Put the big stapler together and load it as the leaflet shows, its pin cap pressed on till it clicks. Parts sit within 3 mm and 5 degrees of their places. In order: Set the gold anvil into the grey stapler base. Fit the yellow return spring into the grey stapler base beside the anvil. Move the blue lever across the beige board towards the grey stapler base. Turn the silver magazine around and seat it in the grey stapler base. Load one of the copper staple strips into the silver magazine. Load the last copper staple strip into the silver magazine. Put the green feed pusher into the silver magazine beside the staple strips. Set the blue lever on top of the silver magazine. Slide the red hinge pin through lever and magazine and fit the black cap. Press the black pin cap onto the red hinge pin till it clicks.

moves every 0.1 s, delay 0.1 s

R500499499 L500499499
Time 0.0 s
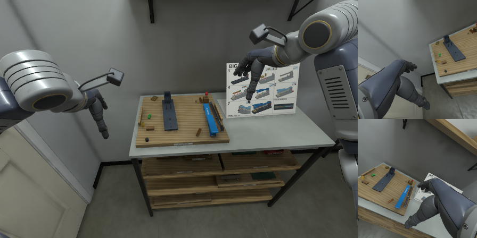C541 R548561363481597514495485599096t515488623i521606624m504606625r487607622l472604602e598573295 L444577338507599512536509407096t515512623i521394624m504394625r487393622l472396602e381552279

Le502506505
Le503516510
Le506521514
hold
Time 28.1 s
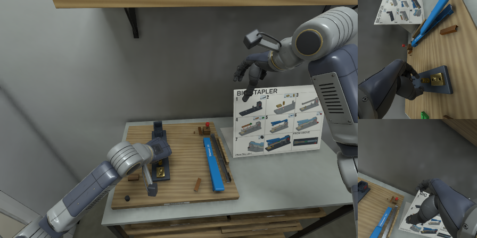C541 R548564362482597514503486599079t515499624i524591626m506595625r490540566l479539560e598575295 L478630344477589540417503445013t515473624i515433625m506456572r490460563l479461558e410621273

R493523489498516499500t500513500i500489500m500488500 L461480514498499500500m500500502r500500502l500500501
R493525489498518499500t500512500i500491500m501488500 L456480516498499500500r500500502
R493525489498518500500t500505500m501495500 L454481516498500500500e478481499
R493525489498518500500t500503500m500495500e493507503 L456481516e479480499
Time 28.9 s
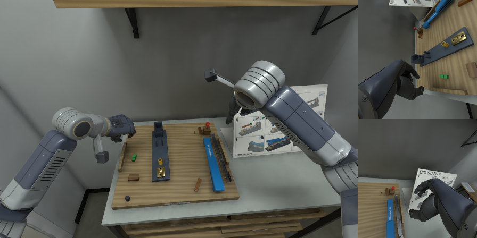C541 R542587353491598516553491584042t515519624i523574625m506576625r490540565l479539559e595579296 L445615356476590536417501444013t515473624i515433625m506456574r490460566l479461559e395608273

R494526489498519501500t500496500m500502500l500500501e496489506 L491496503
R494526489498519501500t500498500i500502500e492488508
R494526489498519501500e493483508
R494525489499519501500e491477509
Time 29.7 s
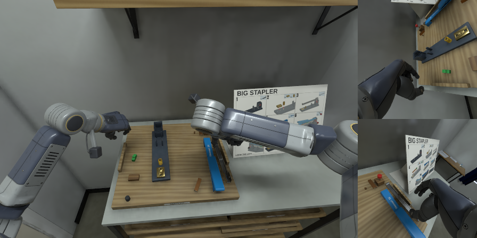C541 R537610344497599516591496542046t515517624i524577625m506577625r490540566l479539560e588565302 L441614358476591535418500443013t515473624i515433625m506456574r490460566l479461559e394606273

R494525489499518502500e483498508
R494525490499518502500e484503507
R495523491499516502500e484508506
R496520492499513501500e489508504
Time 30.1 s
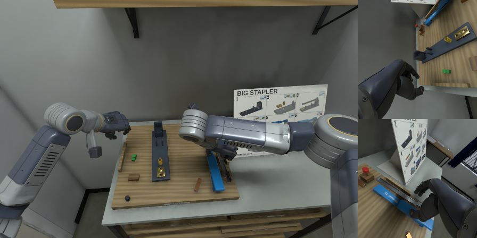C541 R534621340499599515599498516046t515517624i524577625m506577625r490540566l479539560e581564306 L441614358476591535418500443013t515473624i515433625m506456574r490460566l479461559e394606273

R498518493499509501500e492502503
R499516496499505501500e495496502
R500509498e495493502
R500503498500501500500e498494501
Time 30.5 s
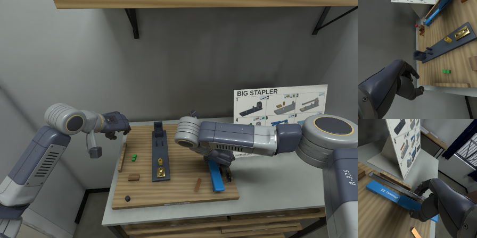C541 R533629338500599513600500504046t515517624i524577625m506577625r490540566l479539560e577565307 L441614358476591535418500443013t515473624i515433625m506456574r490460566l479461559e394607273

Re498495501
hold
hold
hold
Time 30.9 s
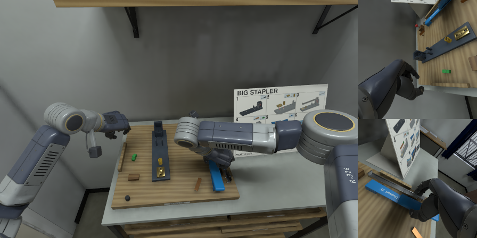C541 R533629338500599513600499504046t515517624i524577625m506577625r490540566l479539560e576562308 L441614358476591535418500443013t515473624i515433625m506456574r490460566l479461559e394606273

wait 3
R501499498 L501499499
hold
hold
L501499498
R501500499
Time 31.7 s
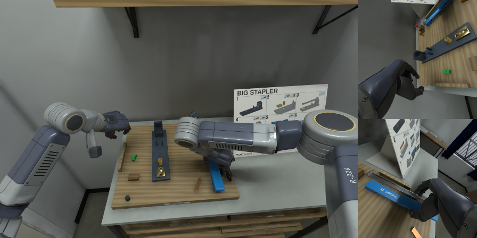C541 R533628338500599513600500504046t515517624i524577625m506577625r490540566l479539560e576562308 L441614358476591535418500443013t515473624i515433625m506456574r490460566l479461559e394606273

R501501499
R500507500e497498501
R500514500e495496502
R500516500e494498502
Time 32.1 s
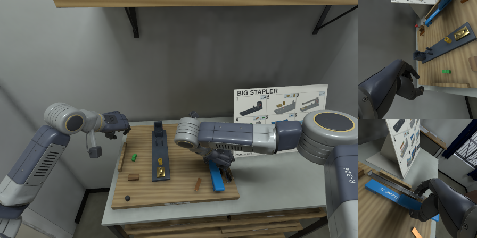C541 R533630338500599513600499504046t515517624i524577625m506577625r490540566l479539560e576562308 L442614357476591535418500443013t515473624i515433625m506456574r490460566l479461559e394606273

R500513500e496505501
R501507499e500504500
L501499499
hold
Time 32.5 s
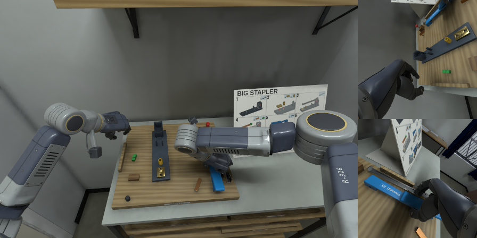C541 R533636338500599513600499504046t515517624i524577625m506577625r490540566l479539560e575563308 L442614357476591535418500443013t515473624i515433625m506456574r490460566l479461559e394606273

R500499499t500504500i500496500m500496500
Rt500512500i500488500m500489500
Rt500512500i500488500m500489500
Rt500504500i500498500m500496500
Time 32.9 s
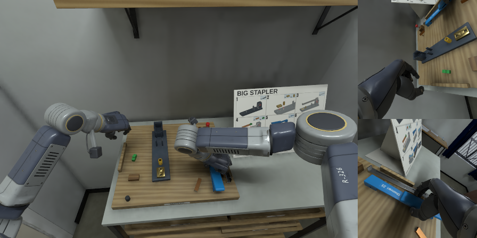C541 R533636338500599513600500504033t515523624i524570626m506571625r490540566l479539560e574563308 L442614357477591535418500443013t515473624i515433625m506456574r490460566l479461559e394606273

Rt501505499i499499499m500500499r500500499l500500499
Rt501515496i499494498m499496498r500500497l501500497
Rt502524492i499488496m499491496
Rt502522493r500500497
Rt502523493i499485496m500487496r500500497l501500497
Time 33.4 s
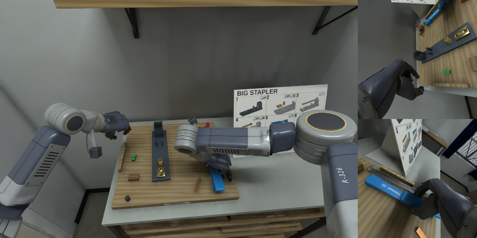C541 R533636338500599513600500504029t515526624i524570625m506570625r490540564l479539557e574563308 L442614357476591535418500443013t515473624i515433625m506456574r490460566l479461559e394606273

Rr500500497
Rr500500497
Rr500500497l500500498
hold
hold
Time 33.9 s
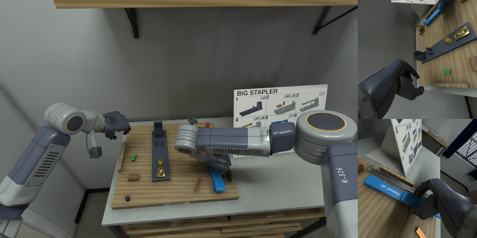C541 R533636338500599513600500504028t515525624i524568625m507569625r490540559l479539554e574563308 L442614357476591535418500443013t515473624i515433625m506456574r490460566l479461559e394606273

R501497499i498487497r500501498l500501498
R500494499
R498490501
R495488503t503524492r499501499l500501499
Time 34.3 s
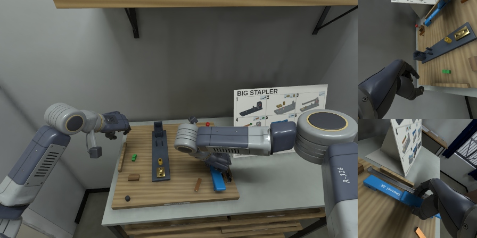C541 R533635338500599513600500504028t515525624i524568625m507569625r491540557l479540552e574563308 L442614357476591535418500443013t515473624i515433625m506456574r490460566l479461559e394606273

R489487507
R483488512e479487505
R477492517r500502499l500501500e471487506
R472496521e465496506
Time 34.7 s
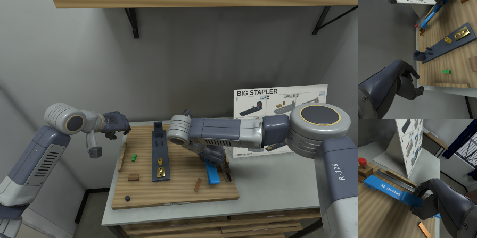C541 R527630343500599513600499504028t515526624i524569626m507569625r490541557l478541551e569559309 L441614357476591535418500443013t515473624i515433625m506456574r490460566l479461559e394606273

R470500522e462503505
R470502522e461506503
R474503519501501500500e464508501
R479504515
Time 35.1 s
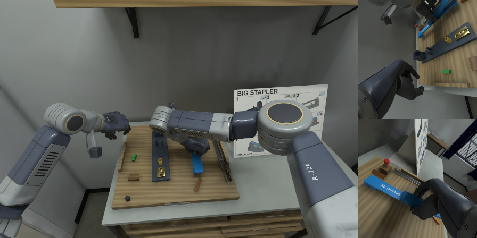C541 R513630353500599513600499504028t515525624i524569626m507569625r490543556l478542551e554559311 L442614357476591535418500443013t515473624i515433625m506456574r490460566l479461559e394606273

R486505511
R491506507
R496504503
R498502500
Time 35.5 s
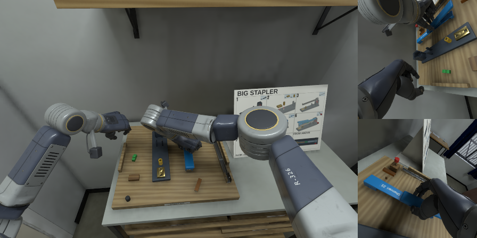C541 R507633358501599513600499503028t515525624i524569626m507569625r490543556l478542551e544563311 L442614357476591535418500443013t515473624i515433625m506456574r490460566l479461559e394606273

R500500500
hold
hold
R501499498
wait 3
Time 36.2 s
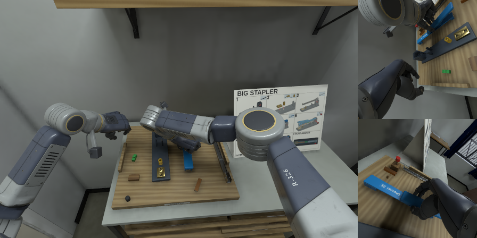C541 R507634358500599514600499503028t515525624i524569626m507569625r490543556l478542551e542563311 L442614357477591535418500443013t515473624i515433625m506456574r490460566l479461559e394606273

R501501499
R501503499499500499500
R500503500
R500503500
hold
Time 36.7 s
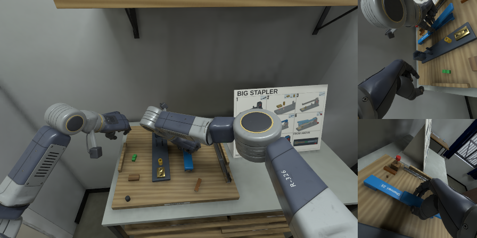C541 R507635358501599513600498503028t515525624i524569626m507569625r490543556l478542551e541565310 L442614357476591535418500443013t515473624i515433625m506456574r490460566l479461559e394606273

hold
hold
Rt502512497i499493498m500494498
Rt501500500i500499500m500499500
Rt500499500i500502500m500502500
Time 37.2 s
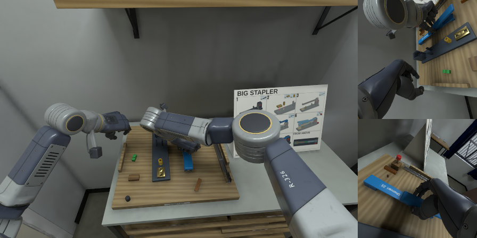C541 R507636358501599513600498503029t515525624i524569626m507569625r490543556l478542551e541565310 L442614357476591535418500443013t515473624i515433625m506456574r490460566l479461559e394606273

Rt500498500i500503500m500503500
Rt500498500i500504500m500504500
R501500498t500493500i500507500m500507500r500499502l500499501
Rm500505500r500497503l500499503
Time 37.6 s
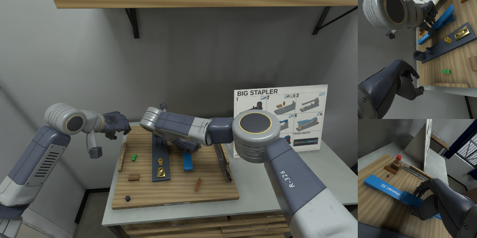C541 R507636358501599513600498503035t515522624i524572626m507572625r490543556l478542551e541565310 L442614357477591535418500443013t515473624i515433625m506456574r490460566l479461559e394607273

R501500499r500498506
Rr500499504l501498506
Rr500500503l500500503
R502494498t500506500i499494500m499495500r500500505l501499505
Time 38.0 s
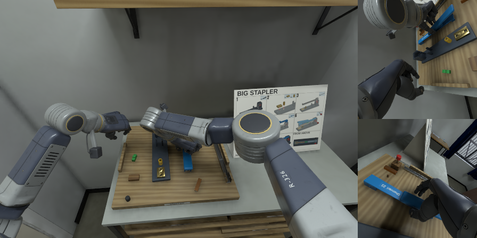C541 R507636358501599513600498503046t515516624i524578626m507577625r490540561l478540555e541565310 L442614357476591535418500443013t515473624i515433625m506456574r490460566l479461559e394606273

R505485496t500505500
R514482492499500500500t500505500i500494500m500495500
R528488486498499500500t500504500i500497500m500497500e531487502 Le500500501
R539494481497498500500t500507499i500495499m500497499r500500499l500500499e542487501
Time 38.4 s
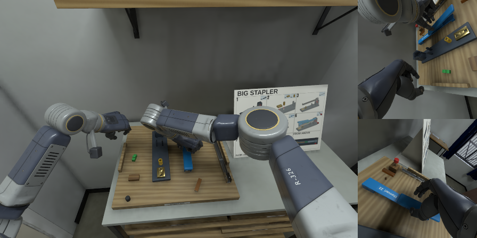C541 R509631357501599512600498503036t515521624i523572626m506572625r490540566l479539560e545562311 L442614357477591535418500443013t515473624i515433625m506456574r490460566l479461559e394607273

R546496477496498500500t499502500i500499500m500499500r499500500l501500500e548491498
R548497475495498501500t500506499i500496499m500496499r500500499l500500499e550491494
R547497475495497501500t500498500i500501500m500500501r500500501l500500501
R543500477495497500500i500501500
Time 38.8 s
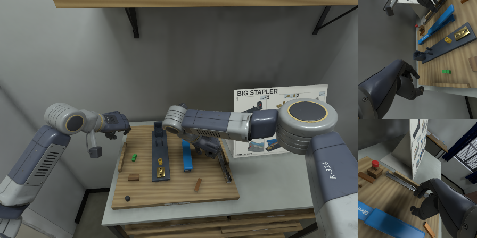C541 R528629348500600507600499506029t515525624i524569625m506570625r490540565l479539559e566557310 L442614357477591535418500443013t515473624i515433625m506456574r490460566l479461559e394606273

R537505481496498500500t500497501
R527511486497499500500e521501492
R514515492497499500500
R505513497
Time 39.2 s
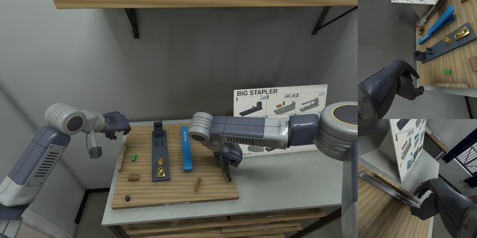C541 R543632340500600502600500510031t515524624i524569625m506570626r490540566l479539560e582556305 L441614357476591535418500443013t515473624i515433625m506456574r490460566l479461559e393606273

R501507499
hold
hold
hold
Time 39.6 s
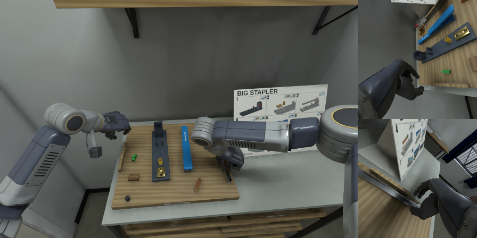C541 R545635339500600500599500510031t515524625i524569625m506570626r490540566l479539560e583557305 L442614357476591535418500443013t515473624i515433625m506456574r490460566l479461559e394606273

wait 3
R501508499
R500516500
R500518500
R500514499
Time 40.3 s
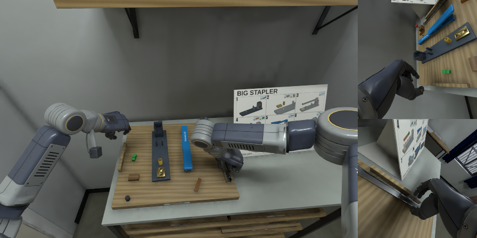C541 R545639339500600500599500510031t515524625i524569625m506570626r490540566l479539560e582560305 L442614357476591535418500443013t515473624i515433625m506456574r490460566l479461559e394606273

R501508499
hold
hold
Rt500505500i500496500m500495500
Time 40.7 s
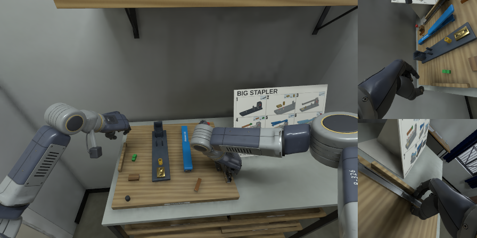C541 R545642339500600500599500510031t515524625i524569625m506570625r490540566l479539560e582562306 L442614358476591535418500443013t515473624i515433625m506456574r490460566l479461559e394606273

Rt500506500i500495500
Rm500494500
Rt500507500i500495500m500494500
R502502498500500499500t500507499i500495500m500494500
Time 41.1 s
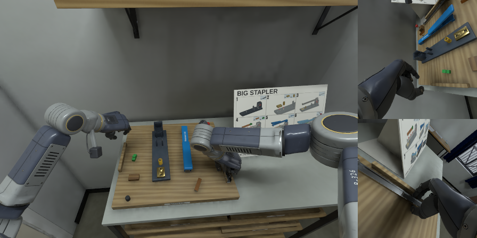C541 R544642340500600500599500510025t515525625i524565625m506565626r490540566l479539560e582562306 L442614358477591535418500443013t515473624i515433625m506456574r490460566l479461559e394606273

Rt500508499i500495500m500494499
Rt500509499i500495500m500500499
Ri500495500
Rt500510499
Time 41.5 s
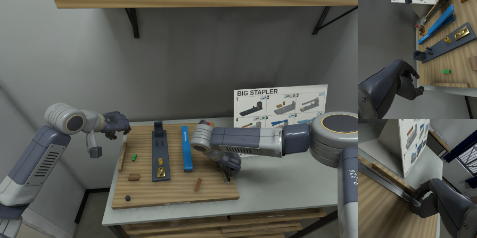C541 R544642339500600500599500511019t515526625i524560626m506560625r490540566l479539560e582562306 L442614358477591535418500443013t515473624i515433625m506456574r490460566l479461559e394606273

Rt500509498m500499500l500500499
Rt501516496i499495498m500494499r500500498l500500498
Rt502524492i498491496m500491497r500500497l501500497
R502502499t502525491i498490495m500492496
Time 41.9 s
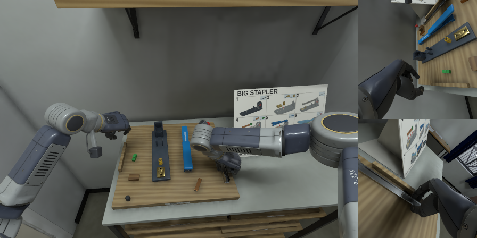C541 R544642339500600500599500511016t515528626i524558626m506560625r490540566l478539559e582562306 L442614358477591535418500443013t515473624i515433625m506456574r490460566l479461559e394606273

R500500498t502525492i498488496m499492497r500500497l501501497
R497498498r500500497
R490498498m499491496l500500498e489498505
R484499497i497487495r500500497l500500498
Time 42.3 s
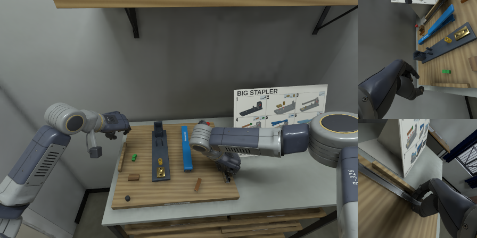C541 R543642339500600500599500510014t515531625i525559626m506559625r490540562l479540556e581562306 L442614358476591535418500443013t515473624i515433625m506456574r490460566l479461559e394606273

R485500497
R489501498i497486495r500501497l500501498
hold
Ri497486495r500501498l500501498
